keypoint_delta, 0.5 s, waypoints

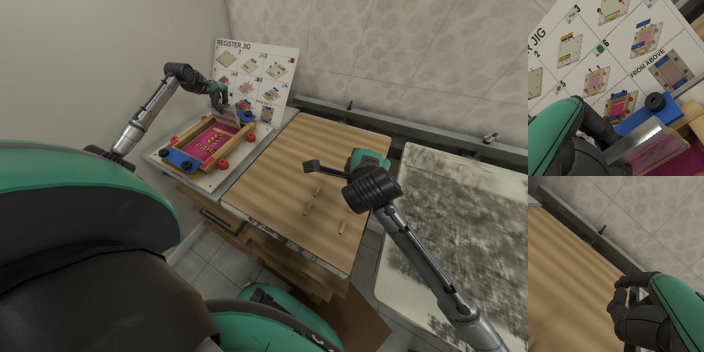R 218 380 303, 17 94 29, 46 -34 82, 0, tips 33 78 95, 29 110 122, 5 40 64, -10 38 58, -22 38 55. L -179 365 650, 2 99 16, -50 15 -85, 4, tips 15 -28 123, 23 -47 125, 5 -47 123, -10 -43 56, -22 -42 51. Base. Head 33 44. Camera 1277, -4 77 63, 100 5 0

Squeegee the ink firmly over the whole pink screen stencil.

R500500500499500500499500500t500500500i500500500m500500500r500499500l500500500 L503505504500500503496502495t503469488i494519491m499514491r500500500l500500500 B500500500
